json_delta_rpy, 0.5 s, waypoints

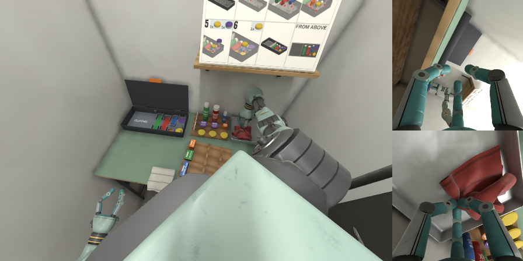R 309 -682 836, -6 6 -100, 36 93 4, 1, tips 0 -9 144, 9 3 143, -6 2 142. L 439 110 861, 66 -75 0, 66 58 49, 33, tips 0 25 147, 21 -12 147, -22 -12 147. Base. Head -42 52. Camera 79 -52 1538, 46 -41 -79, -67 -74 0

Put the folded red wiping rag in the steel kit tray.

{"right": {"position": {"x": 0.4, "y": -0.8, "z": -0.4}, "grip": 0.00, "thumb": {"thumb_x": 0.0, "thumb_y": 10.8, "thumb_z": -5.8}, "index": {"index_x": -15.9, "index_y": -7.0, "index_z": -9.8}, "middle": {"middle_x": 12.0, "middle_y": -5.0, "middle_z": -6.8}}, "left": {"position": {"x": 0.1, "y": -0.1, "z": 0.0}, "rotation": {"roll": -0.1, "pitch": 0.0, "yaw": 0.0}, "thumb": {"thumb_x": 0.0, "thumb_y": 0.1, "thumb_z": 0.0}, "index": {"index_x": 0.1, "index_y": 0.1, "index_z": -0.1}, "middle": {"middle_x": -0.2, "middle_y": 0.0, "middle_z": 0.0}}, "base": {"forward": 0.0, "left": -0.2, "turn_left": 0.0}}
